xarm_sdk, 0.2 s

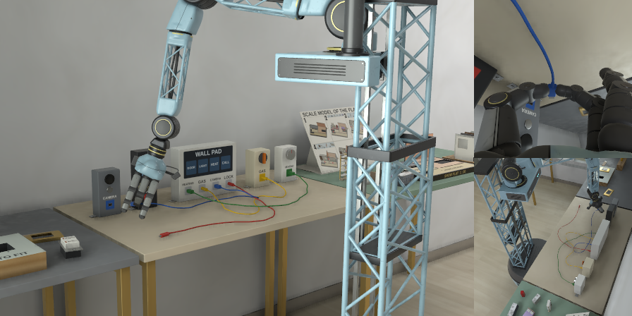R 654 336 56, 23 29 -93, -67 74 7, 9, tips 0 -18 157, 30 95 176, 0 14 160, -30 94 176. Base. Camera -912 1798 638, 60 -77 -20, -79 -62 1
arm.set_servo_cartesian([654.3, 336.1, 56.4, 175.9, 21.3, -139.6])
arm.set_gripper_position(50)
arm.move_thumb(0.0, -18.3, 156.6)
arm.move_index(30.3, 94.5, 176.2)
arm.move_middle(0.0, 14.0, 159.9)
arm.move_ring(-30.3, 94.4, 176.3)
base.move(0.0, 0.0, 0.0)

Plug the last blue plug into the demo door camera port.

arm.set_servo_cartesian([658.1, 344.5, 58.0, 176.4, 21.4, -148.5])
arm.set_gripper_position(0)
arm.move_thumb(0.0, 3.6, 142.5)
arm.move_index(30.3, 94.4, 176.3)
arm.move_middle(0.0, -21.0, 132.7)
arm.move_ring(-30.3, 94.7, 176.3)
